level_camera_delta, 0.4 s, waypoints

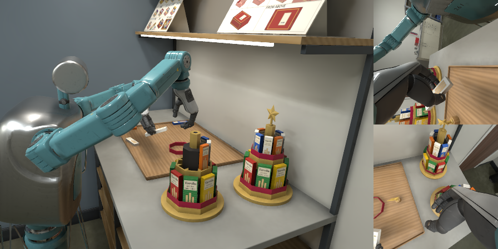R -14 300 949, -37 80 46, 71 57 -42, 33, tips 15 23 124, 21 71 125, 4 70 125. L -138 415 1134, 51 85 -11, 13 5 99, 23, tips 15 -28 125, 21 -66 126, 4 -66 125. Base. Camera 568, 1 32 95, 100 -3 0

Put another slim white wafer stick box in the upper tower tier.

R450540580512480522501t500500500i500500500m500500500 L470482446503516490485t501492498i500505499m500503499 B500500500
